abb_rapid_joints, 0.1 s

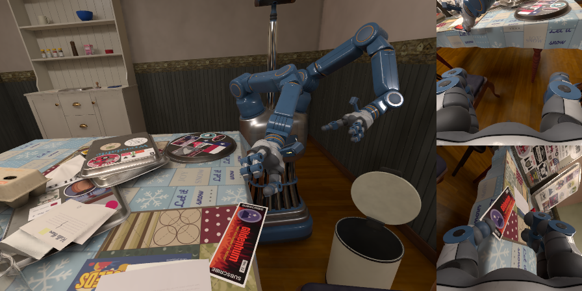R joints -30 88 -76 68 52 -6 44, 776 -275 823, 82 -48 -31, -3 -58 81, 40, tips 0 -32 116, 15 30 117, -16 30 117. L joints 21 41 5 105 57 56 -59, 494 100 823, 17 -91 -38, -98 -13 -12, 115, tips 0 72 116, 15 -71 117, -15 -71 117. Torso joints 24. Camera 1192 -394 1092, -92 5 -38, 8 99 -6
T_ROB_R: MoveAbsJ [-29.8,88.5,-75.8,68.1,52.5,-6.0,44.0], vmax, fine, tool0;
T_ROB_R: g_MoveTo 39.6;
T_ROB_R: Set_thumb [0.0,-32.1,115.6];
T_ROB_R: Set_index [15.2,30.2,117.5];
T_ROB_R: Set_middle [-15.7,30.1,117.3];
T_ROB_L: MoveAbsJ [21.1,41.0,5.0,104.9,57.5,56.3,-59.5], vmax, fine, tool0;
T_ROB_L: g_MoveTo 114.6;
T_ROB_L: Set_thumb [0.0,72.0,115.6];
T_ROB_L: Set_index [15.2,-70.7,117.3];
T_ROB_L: Set_middle [-15.2,-70.7,117.3];
Set_torso [24.2];

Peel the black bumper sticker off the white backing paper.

T_ROB_R: MoveAbsJ [-32.4,96.4,-84.5,69.4,56.2,-5.1,43.1], vmax, fine, tool0;
T_ROB_R: g_MoveTo 39.5;
T_ROB_R: Set_thumb [0.0,-32.2,115.6];
T_ROB_R: Set_index [15.2,29.4,117.4];
T_ROB_R: Set_middle [-16.3,30.0,117.6];
